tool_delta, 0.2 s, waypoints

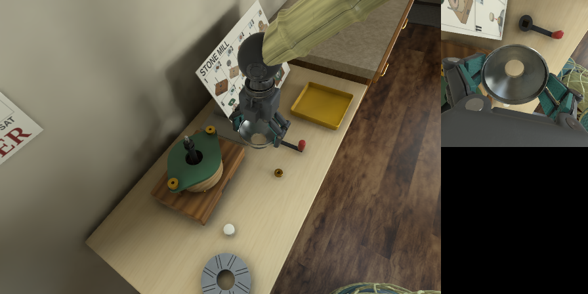R 44 516 401, 0 100 1, 85 0 -52, 106. Camera 675, -9 82 57, 99 12 0

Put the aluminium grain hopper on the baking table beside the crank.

R521520542500500506495
